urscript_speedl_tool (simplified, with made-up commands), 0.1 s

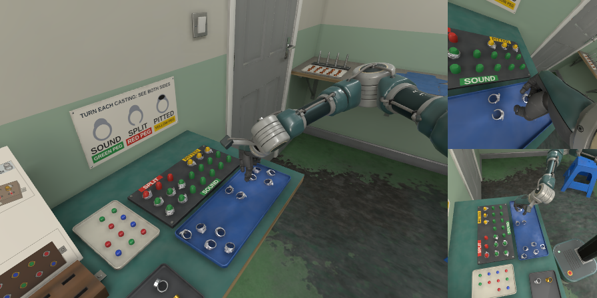R 72 488 607, -4 100 -2, -19 1 98, 17, tips 14 24 125, 15 70 126, 6 43 74, -9 41 66, -21 39 60. Base. Camera 550, 1 55 84, 100 -1 0

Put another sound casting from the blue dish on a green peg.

speedl(in_tool([-0.207, 0.004, 0.038, 0.01, -0.09, 0.37]), a=5)
rq_move(208)
set_thumb([0.000, 0.000, 0.000])
set_index([0.000, 0.000, 0.000])
set_middle([0.000, 0.000, 0.000])
set_ring([0.000, 0.000, 0.000])
set_little([0.000, 0.000, 0.000])
set_base([0.000, 0.000, 0.00])
